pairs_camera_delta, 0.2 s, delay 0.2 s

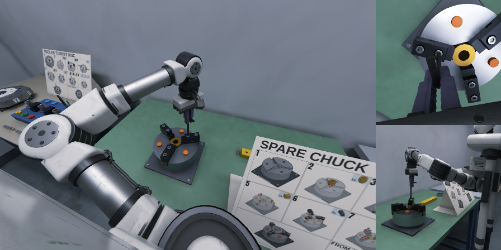R 3 -20 535, 0 72 69, -79 42 -44, 8. Base. Camera 613, 0 -72 -70

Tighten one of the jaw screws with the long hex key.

position x=-4 y=+0 z=+0 rotation rx=+0.2 ry=+39.3 rz=+37.8 grip=-8
